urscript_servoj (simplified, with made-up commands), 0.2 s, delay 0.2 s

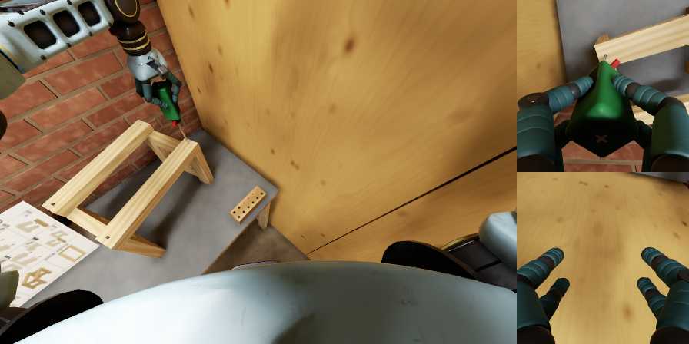R joints 157 3 -118 65 130 -105 -3, 444 -61 1558, 35 -28 -90, 64 77 1, 78, tips 19 -47 131, 19 47 131, -19 47 131, -19 -47 131. L joints 108 26 -109 59 109 -88 -20, 602 198 1257, 3 -1 -100, -64 77 -2, 16, tips 21 15 128, 19 -17 129, -19 -17 129, -19 17 129. Torso joints 912. Base. Camera 120 -9 1596, 51 -7 -86, -13 -99 0
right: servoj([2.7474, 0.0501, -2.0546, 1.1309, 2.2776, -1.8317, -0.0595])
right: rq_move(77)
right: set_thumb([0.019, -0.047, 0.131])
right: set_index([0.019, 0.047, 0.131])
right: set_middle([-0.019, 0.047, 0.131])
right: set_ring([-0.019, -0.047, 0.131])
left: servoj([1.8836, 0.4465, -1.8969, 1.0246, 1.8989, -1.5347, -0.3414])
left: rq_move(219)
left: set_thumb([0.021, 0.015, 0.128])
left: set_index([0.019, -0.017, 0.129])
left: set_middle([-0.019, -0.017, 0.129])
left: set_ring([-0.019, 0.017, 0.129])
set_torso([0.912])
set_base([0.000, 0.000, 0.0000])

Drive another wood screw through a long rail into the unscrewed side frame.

right: servoj([2.7444, 0.0468, -2.0554, 1.1231, 2.2766, -1.8332, -0.0633])
right: rq_move(78)
left: servoj([1.8778, 0.4436, -1.8980, 1.0345, 1.8942, -1.5275, -0.3302])
left: rq_move(252)
left: set_thumb([0.019, -0.019, 0.104])
left: set_index([0.019, 0.032, 0.082])
left: set_middle([-0.019, 0.032, 0.082])
left: set_ring([-0.019, -0.033, 0.082])
set_base([0.000, 0.000, -0.0005])
